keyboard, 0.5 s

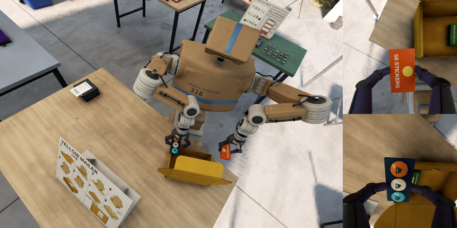R 147 820 308, -4 98 -20, 99 0 -17, 47, tips 0 -34 133, 0 29 131. L 445 817 292, -3 98 -20, -99 0 16, 50, tips 0 39 146, 0 -27 145. Base. Camera 952, 12 84 53, 99 -15 0

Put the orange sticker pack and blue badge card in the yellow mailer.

R> d42 f67 s70 x15 L> x15
